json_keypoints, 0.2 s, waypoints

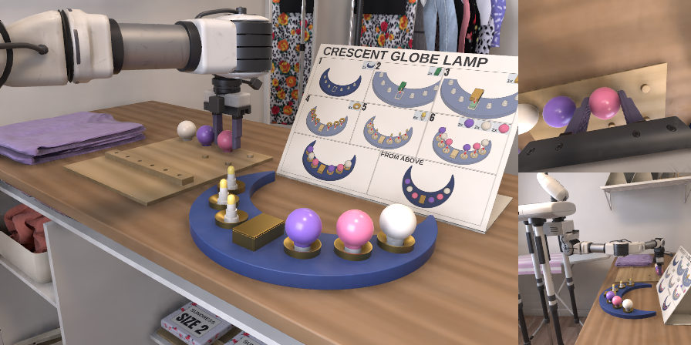R 827 177 32, 0 0 -100, 3 -100 0, 48. Base. Camera 72 -578 337, 71 61 -34, 66 -75 1
{"arm": {"points": [827.5, 177.1, 152.1, 826.1, 211.2, 32.0, 827.9, 142.9, 32.1]}, "base": [0.0, 0.0, 0.000]}

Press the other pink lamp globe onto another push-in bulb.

{"arm": {"points": [827.6, 177.1, 164.0, 826.2, 206.2, 44.0, 827.8, 147.9, 44.1]}, "base": [0.1, -0.1, 0.000]}
